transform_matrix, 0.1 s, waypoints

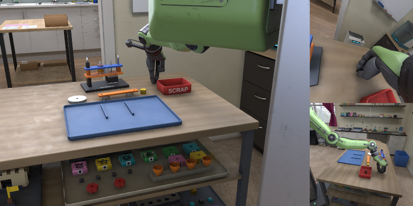R 544 -591 879, 0 0 -100, 32 -95 0, 8, tips 15 33 125, 25 55 126, 7 56 126, -10 40 66. Base. Camera -135 445 1245, 51 -78 -36, -84 -54 -1
matrix: 0.946 0.325 0.000 0.544 0.325 -0.946 -0.002 -0.591 -0.001 0.002 -1.000 0.879; gripper: 0.008; thumb: 0.015 0.033 0.125; index: 0.025 0.055 0.126; middle: 0.007 0.056 0.126; ring: -0.010 0.040 0.066
base: 0.000 0.000 0.000

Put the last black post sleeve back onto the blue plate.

matrix: 0.947 0.321 0.001 0.544 0.321 -0.947 -0.002 -0.592 0.000 0.002 -1.000 0.878; gripper: 0.000; thumb: 0.016 0.039 0.123; index: 0.024 0.052 0.125; middle: 0.006 0.055 0.125; ring: -0.010 0.040 0.065
